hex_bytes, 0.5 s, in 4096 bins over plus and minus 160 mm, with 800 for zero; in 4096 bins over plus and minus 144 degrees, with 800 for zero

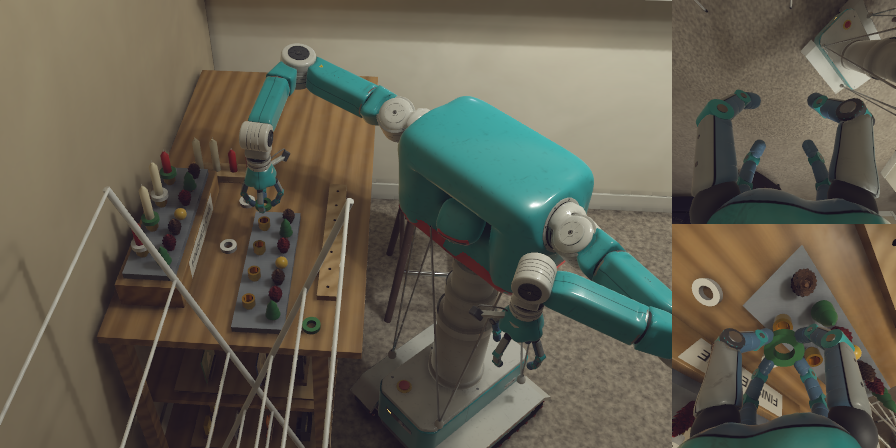R -193 1225 1344, 0 100 0, 1 0 -100, 36, tips 0 -24 123, 25 0 123, 0 25 123, -25 0 123. L 347 1137 813, 1 100 0, -63 1 78, 70, tips 0 42 123, 41 0 123, 0 -41 123, -42 0 123. Base. Camera 2100, 0 70 72, 100 0 0

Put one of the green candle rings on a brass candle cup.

7DE8069B4800800800D66800800800800800800800800800800800800800800800800800800715800800800800800800800800800800800800800800800
